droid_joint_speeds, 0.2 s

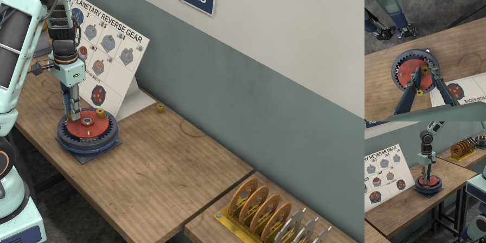R joints -8 26 42 120 -26 42 -122, 327 277 110, 0 0 -100, -14 99 0, 25. Torso joints 401. Base. Camera -28 -714 934, 48 61 -64, 82 -57 7

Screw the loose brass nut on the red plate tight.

[-0.40, -0.14, -0.51, 0.01, 0.37, -0.11, 1.91, 0.90, 0.000, 0.000, 0.000, 0.00]
